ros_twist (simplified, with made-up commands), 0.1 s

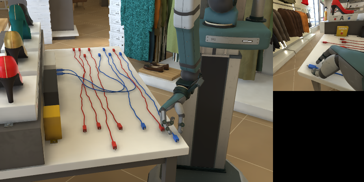R 463 -158 26, 64 26 -72, 35 -94 -2, 11, tips 16 28 124, 16 65 125, 6 44 74. Base. Camera 1488 -175 628, -91 -11 -41, -12 99 2

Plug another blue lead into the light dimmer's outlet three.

twist: {linear: {x: 0.022, y: 0.005, z: -0.031}, angular: {x: -0.02, y: -0.03, z: 0.03}}
gripper: {position: 0.011}
thumb: {thumb_x: 0.000, thumb_y: 0.000, thumb_z: 0.000}
index: {index_x: 0.000, index_y: 0.000, index_z: 0.000}
middle: {middle_x: 0.000, middle_y: 0.000, middle_z: 0.000}
cmd_vel: {linear: {x: 0.000, y: 0.000}, angular: {z: 0.00}}
